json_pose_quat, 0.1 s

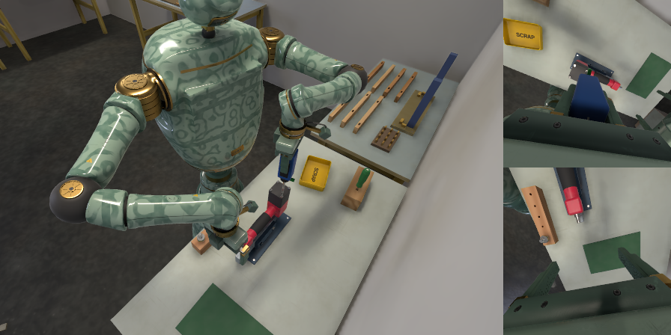R 403 -255 253, -1 0 -100, 99 17 -1, 110. L 366 10 382, 4 0 -100, 38 -92 2, 42. Base. Camera 682 -433 968, -48 45 -75, 67 74 2
{"right": {"position": [0.403, -0.255, 0.253], "rotation": [0.003, -0.645, -0.764, 0.004], "gripper": 0.110}, "left": {"position": [0.366, 0.010, 0.382], "rotation": [0.005, 0.980, 0.196, 0.017], "gripper": 0.042}, "base": [0.000, 0.000, 0.000]}

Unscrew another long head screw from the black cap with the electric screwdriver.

{"right": {"position": [0.404, -0.255, 0.252]}, "left": {"position": [0.366, 0.010, 0.374], "rotation": [0.004, 0.980, 0.196, 0.015], "gripper": 0.031}}
